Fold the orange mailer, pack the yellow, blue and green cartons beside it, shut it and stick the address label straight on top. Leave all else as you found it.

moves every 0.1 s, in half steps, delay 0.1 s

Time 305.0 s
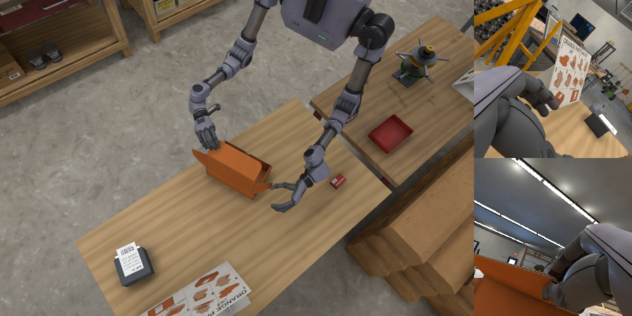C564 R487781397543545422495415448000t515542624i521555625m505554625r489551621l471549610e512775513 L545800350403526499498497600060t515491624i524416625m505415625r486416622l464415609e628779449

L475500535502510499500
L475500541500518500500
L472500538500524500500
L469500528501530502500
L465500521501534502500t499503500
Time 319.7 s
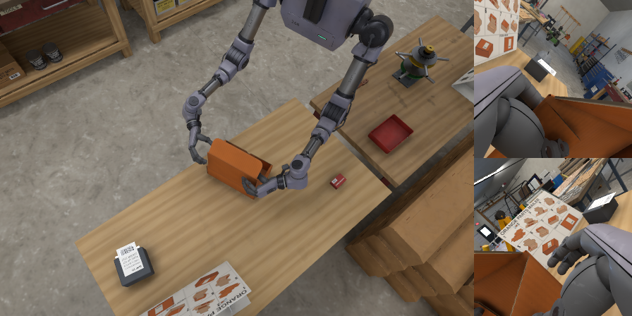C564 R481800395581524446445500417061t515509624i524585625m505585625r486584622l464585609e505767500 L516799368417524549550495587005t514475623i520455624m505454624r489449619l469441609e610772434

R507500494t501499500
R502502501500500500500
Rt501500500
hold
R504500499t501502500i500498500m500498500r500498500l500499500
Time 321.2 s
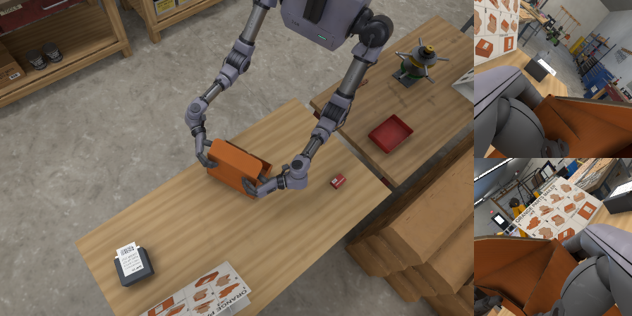C564 R489799390584524451450501414047t515509624i523572625m505571625r487571622l467573609e508768497 L516799368417524550550495586005t514475623i520455624m505454624r489449619l469441609e610772434

R502500491i500496500m500495500r500495500l501495500
R500502494i500496500m500495500r500495500l501495500 Li498520488m500513492
R500500494i500496500m500495500r500495500l501495500
R500500494i500496500m500495500r500495500l501495500
R500500494i500496500m500495500r500495500l501495500
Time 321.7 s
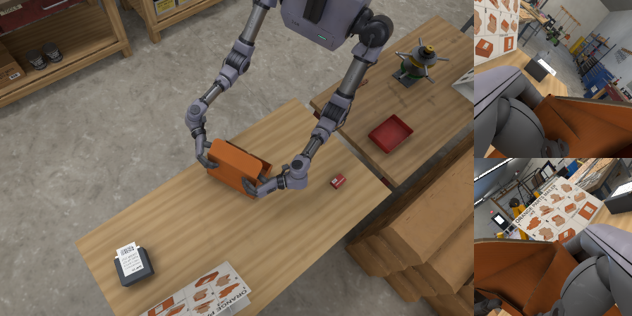C564 R489799388584524451450501414041t515508624i522565625m505563625r488562622l468565609e508766495 L516799368417524549550495586005t514474623i520455624m505454624r489449619l469441609e610772434

R500500494i500496500m500495500r500495500l501495500
R500500492i500496500m500495500r500495500l501494500
R498500494i500496500m500495500r500495500l501494500
R499500496i500496500m500495500r500495500l501494500
Ri500496500m500494500r500494500l501494500
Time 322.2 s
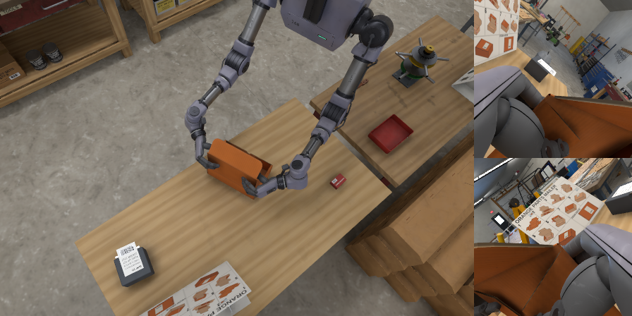C564 R489799387584524451450501414036t515508624i522560625m505557626r488556622l470557610e507765493 L516799368417524549550496587005t514474623i520455624m505454624r489449619l469441609e610772434

R499500498i500496500m500500499r500500499
Ri500496500m500501499r500501499
Ri500495500
Ri500495500
R501502502t501518499i500496498m500498499l500498499 L501502504498500501500t504465486i498519489
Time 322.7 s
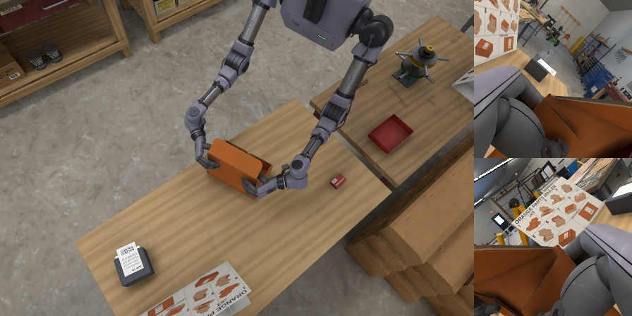C564 R488799386584524451450501414033t515507624i521554626m505556625r488555621l471553610e507764493 L516799368417524550550495586005t514474623i520455624m505454624r489449619l469441609e610772434

R507502510492498507500t502534494i499489494m500494497r500498499l500497499 L510502518485502507500t503467487i499518490r500500501
R515502521482496516500t503545488i499483491m500490496r500496498l500496499 L520502532472506512500t503469489i499517491m500512493
R517504528479492519500t503533490i499483491m500492496l500498499 L521504535470508511500t503470489
R514504527481490520500t502526491i498479490m500490497l500499500 L517506530471510509500t503471490i499517491r500501500
R513506523482490522500i498478490m500490497 L514508527471512507500t502472490
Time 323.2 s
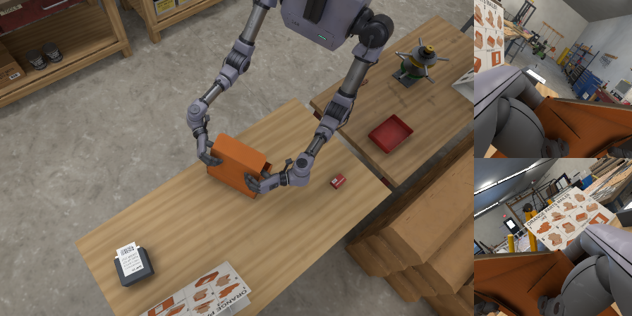C564 R491799390583528452454484412006t516529622i521549623m505550623r489552620l471550609e508767497 L519799374417527548553515583005t515474623i520454624m505454625r489448620l469441609e614774438

R513508523482492522500t502527491i498478491m500489497 L514510527470512505500
R516510525482492522500t502528490i498479490m500490496r500500501 L514512527472510504500t502472490i499516492m500511493r500501500
R518514524482492522500t503530489l500499500 L514514527472508504500
R520516523482492524500 L512516528470508503500
R519516521482492524500i499482490r500499500 L512518526470508503500
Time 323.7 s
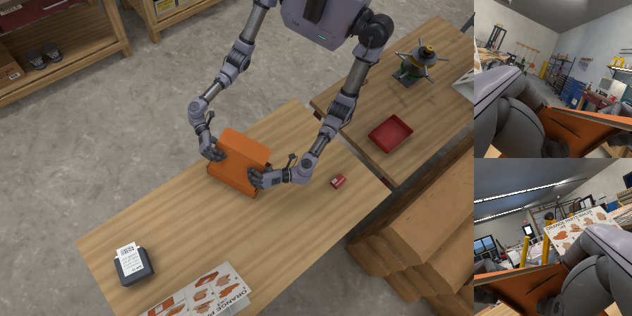C564 R495802397579538452469458415005t515526624i520545624m505547624r489552620l471549609e509770502 L523801381419538546559542569005t515476623i520456623m505455624r489450620l469441609e619776440

R516518520481494520500 L513520523471506507500i499513493m500510494r500501500
R516520520479496519500 L513520521471504509500
R516522520478498517500i499484491r500499500l500499500 L513522521474502510500
R515524521477500515500 L513524521476500511500
R514524519477500515500 L512526519475500514500
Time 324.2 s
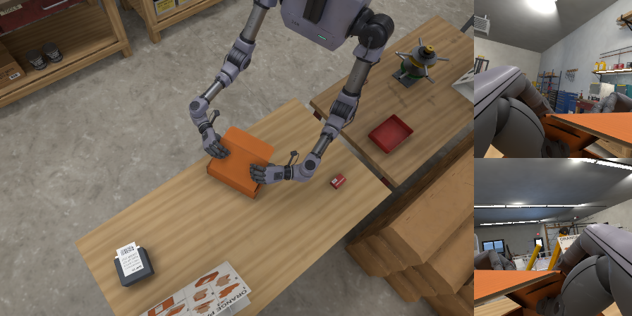C564 R499806403573541446480437425005t515525624i520545624m505546624r489551620l472549609e510772506 L526806387417540538555563555005t514476624i520456623m505455624r489451620l469441609e623777443

R511524516479500515500 L510524518476502511500
R507516508486500508500t503532488i499484492r500499500l500499500 L505516509
L501508502496500501500
Rm500491495
hold
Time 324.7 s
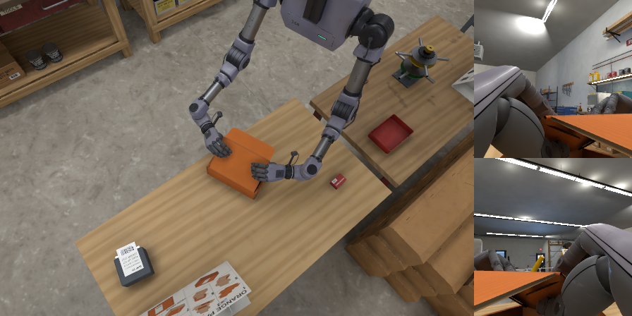C564 R500809405571539441484428432005t514525624i520545624m505547624r489549620l472547609e509772506 L527809389414539533551572548005t514476623i520456623m505455624r489451620l469441609e624777442

Rt502524493i499488494m500493496r500499500l500499500
R501500498t501509498i500496498m500498498
R501498498t500499500i500501500m500501500r500501500l500501500
R502496499 Li499512494r500501500
R498494501m500501500r500502500l499502500
R481494512t500500499i500501500m500501500r500502500l500502500
R461492522t501499499i500503501m500503500r500504500l499504500
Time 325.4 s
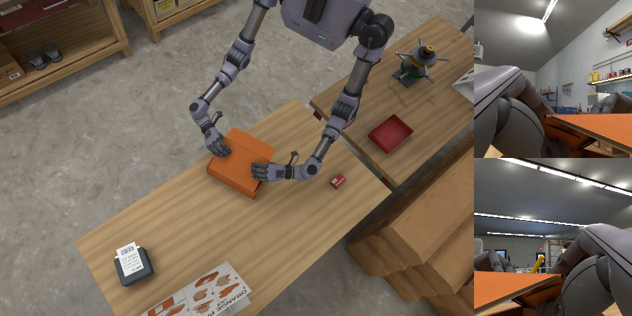C564 R500808405571539442484428432010t514522624i520546624m505548624r489550620l472548609e508772507 L527809389414539534551572548005t514476623i520456623m505454624r489452620l469441609e624777442

R447492531t501497499i501509501m500509500r499509501l499506500
R447492531501498502500t501497500i501515501m500516501r499509500l497514501
R452486533497496505500t501496500i502517501m500517501r499514501l497516501
R460476535493494511500t501494501i502519501m500516501r499514501l496518500
R484466532487490519500t501492500i502516500m500514500r499515501l497512500
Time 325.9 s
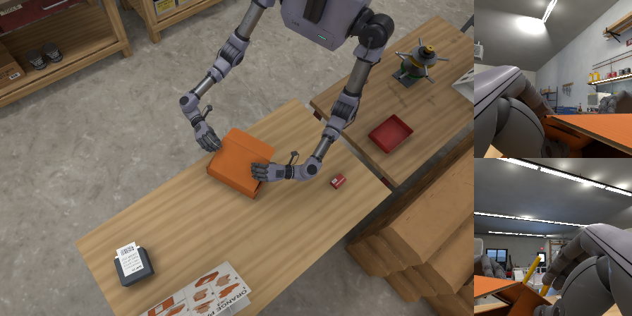C564 R487805413571541442487427433032t515517624i522562625m505565625r488564621l468564610e499769512 L527809389414539534551572548005t514476623i520456623m505455624r489452620l469441609e624777442

R508460527482488524500t500491500i501514500m500513500r499513500l498512500
R520458525481486527500t500491500i501513500m500512500r499513500l498512500
R524460524481486527500t500493500m500509500l498508500
R527466519480486525500t500496500l499507500
R532474516478486525500t500500501i500502500r500502500
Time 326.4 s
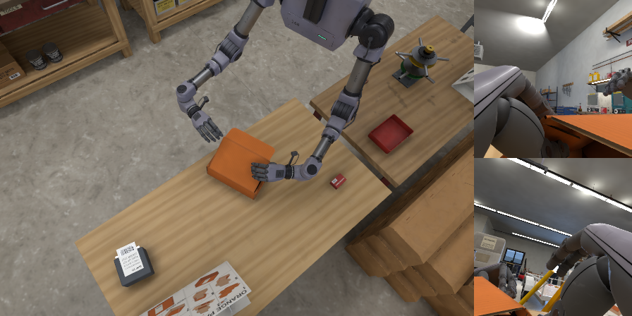C564 R490795421567548443514417446064t515504624i524583626m505583625r486583622l465582610e501772520 L527809389414539534551572548005t514476623i520456623m505455624r489452620l469441609e624777442

R539484511480486525500t500502500
R547492509481484527500t500503500
R550496506481484527500t500503500
R552498505481486527500t500503500
R552500505481486527500t500503500
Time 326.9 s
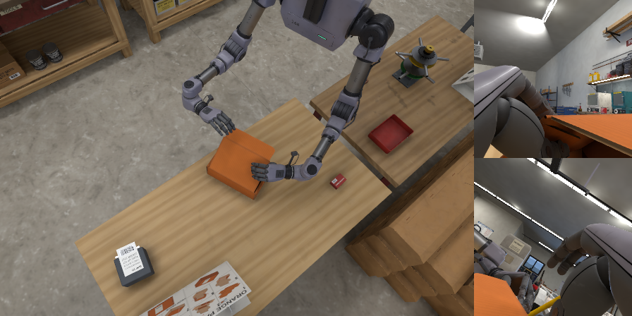C564 R501792423561554442542416466062t515507624i524584626m505584625r486584622l464585610e508775521 L527809389414539534551572548005t514476623i520456623m505455624r489452620l469441609e624777442

R552500505481486527500
R552498505479486527500
R553498503481486527500
R560502499482486524500
R568506490484488522500
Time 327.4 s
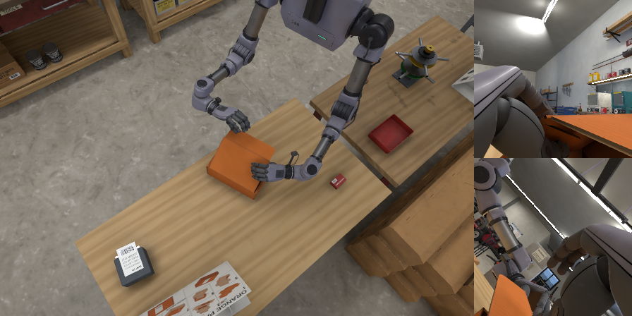C564 R516792424554558439565425488060t515509624i524584626m505584625r486584622l464585610e519778519 L527809389414539534551572548005t514476623i520456623m505455624r489452620l469441609e624777442

R572512476491492513500
R566516468497496505500
R541510477
R513504494
hold
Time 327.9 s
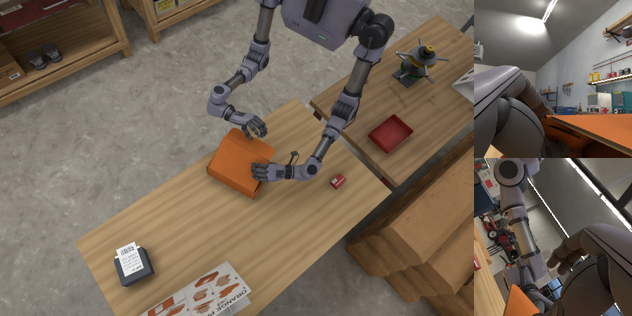C564 R531794419553558438572431496060t515509624i524584626m505584625r486584622l464585610e532778512 L527809389414539534551572548005t514476623i520456623m505455624r489452620l469441609e624777442

R498500501
Li499511494m500511493r500501500
hold
R499510498
R499528496500502500500
R498538494
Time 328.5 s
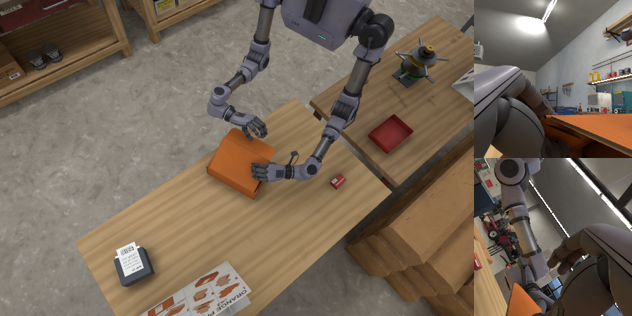C564 R531796418553558438572431496060t515509624i524584626m505584625r486584622l464585610e532778512 L527809389414539534551572548005t514476623i520456623m505454624r489452620l469441609e624777442

R495540491
R492540486t500499500
R488536481
R484532475 Lt504471489i499510495r500501500
R482526468t500495500
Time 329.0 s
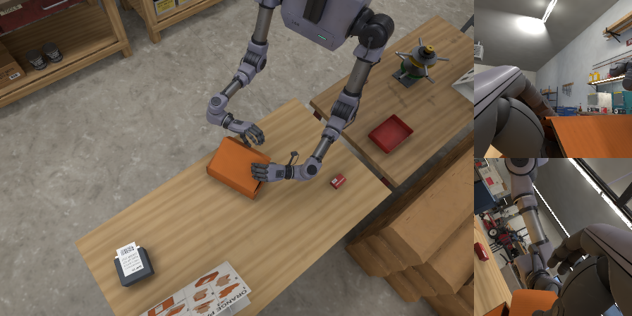C564 R529806415552558438572430496056t515513624i524584626m505584625r486584622l464585610e528777508 L527810389414539533551572548005t513476623i520456623m505454624r489452620l469441609e623777442

R486520475t499493500 L501502502496502499500
R495516489 L504510507492502502500
R500514500t497492500 L505516511490500503500
R501512504t496491500 L506518513489500503500
R501510502 L505518511487500506500
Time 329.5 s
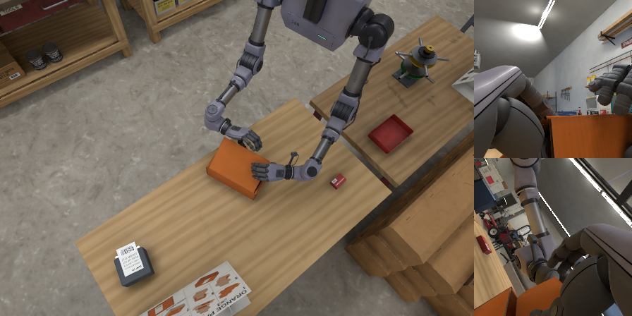C564 R527812411552558438572430495058t518511624i524584626m505584625r486584622l464585610e524774503 L528811390413538531548577542006t514475623i520455623m505454624r489452620l469441609e623777441

R501512502t495492500 L505520509489500505500
R501512502t494494500 L507520508489500503500
R501510502 L507522508489500503500
R500508500 L506518507492500502500
Rt494498499 L504512505496502501500
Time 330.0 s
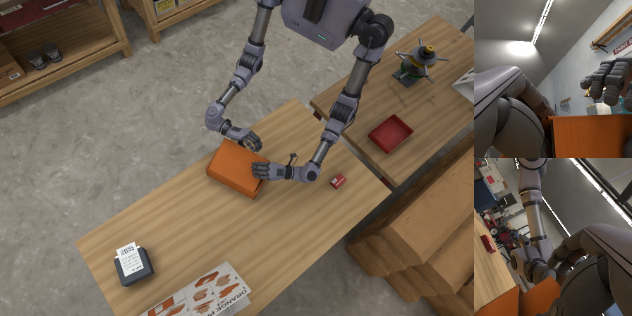C564 R527816412552558438572430495063t517506625i524584626m505584625r486584622l464585610e523774503 L529815392410535526542584533006t514475623i520455624m505453624r489452621l469441609e621776439

Rt494499499 L503508503499502498500
Rt493500499
hold
R501494504t493501500 L502508501498502494500t502485496i500506497m500507496
R507488515t493502500 L504508501493508492500t500501500i500501500m500501500r500501500
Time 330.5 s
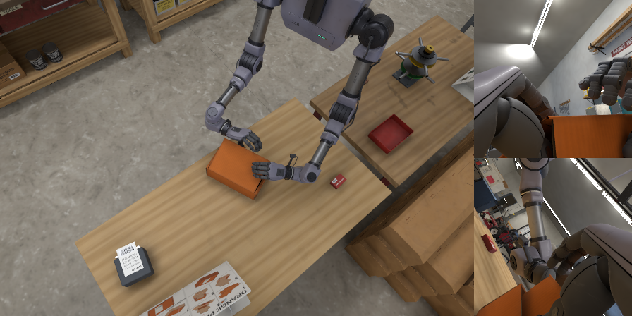C564 R527816413552558438572430495063t515506624i524584626m505584625r486584622l464585610e524775504 L529815392410536526543585531006t514475623i520455624m505453624r489452621l469441609e621775438

R509486522 L506508500490512488500i500499500m500499500r500499500l500499500
R509486524t496502499 L506508498488512489500
R497482532t500501500 L504504499488514487500t500500499i500498500m500500499r500498500l500498500
R471472544t504501500 L506504498490518480500t500500499i500499499m500499499r500498500l500498500
R453464552t505501500 L505502496491522478500t500503500i501494500m500495500r499494500l499495500
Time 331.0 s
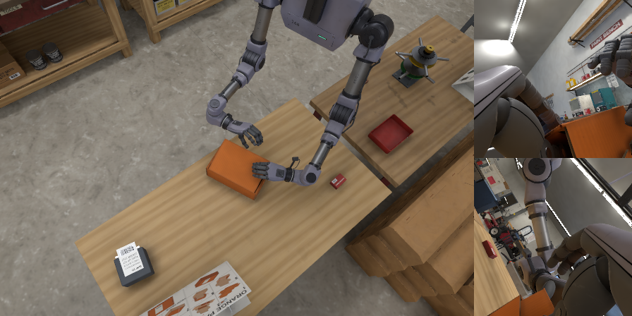C564 R527812420552558438572431495060t510509624i524584626m505584625r486584622l464585610e527777510 L530817392418547532554582518011t513478623i520453624m505451625r489451621l469439609e620774436

R445462552 L503500495493522477500t501504501i501488498m500485501r499489500l498491500
R447462552t502500500 L504498493493522475500t501505501i502476498m500480499r499484501l498490501
R447462552 L505498494493522475500t502506501i503471497m500476498r498482501l497488501
R458470540 L502496493493522475500t502509500i503471497m500484499r499488501l498488500
R479486519 L502496493494522475500t501512500i501486500m500490501r499488500l498489500
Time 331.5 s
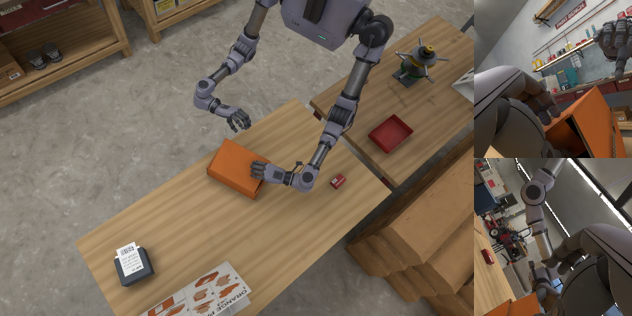C564 R512801435552559438572431495060t515509624i524584626m505584625r486584622l464585610e514778527 L532817391441567544574567497051t515488624i524420623m505424624r487430622l466424610e615771430

L502496493492520473500t501514499i500496502m500493501r499487500l498489500
L505496494490516474500t500511500i500499504m500491501r499486500
R501500502 L505496496490516474500t499508500i500496502m500489500r499487500l499494499
L503494497489514476500i501494501m500490500r499490500l498493497
L501494496487514477500t499500500i500495500m500494500l499494498
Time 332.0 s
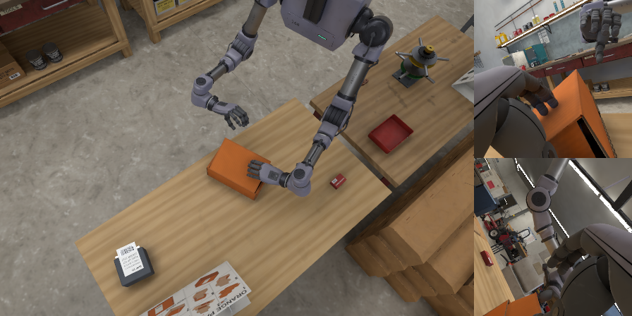C564 R511800435552558438572431495060t515509624i524584626m505584625r486584622l464585610e514778528 L534817389466583545586547480079t515504624i524411625m505410625r485411622l463411609e608768428

L501494496486514475500t500498500m500499500l499496499
L501494496486514475500t500497500i500498500l500498499
L503494497487514477500t500497500l500501500
L503496497490512480500i500501500
L503498497492508486500t500497500i500502500l500502501
